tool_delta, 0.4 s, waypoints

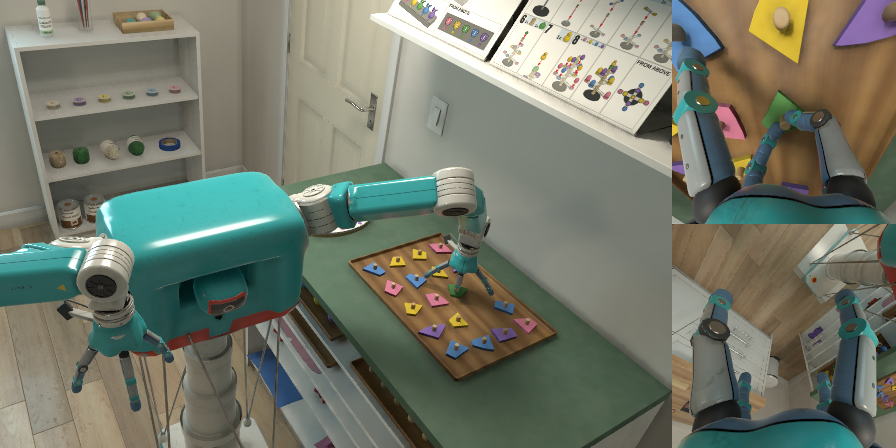R -278 772 650, 0 100 0, 87 0 49, 126, tips 0 -73 123, 72 0 123, 0 72 123, -72 0 123. L 443 1065 1273, 0 100 1, 32 -1 95, 6, tips 0 10 122, 91 0 113, 0 -9 122, -93 0 111. Base. Camera 1094, 5 57 82, 100 -9 0

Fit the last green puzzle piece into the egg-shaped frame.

R500500500i500500500m500500500r500500500 L505503478500500501494t500489494i493500505m500516491r508500506 B500500500
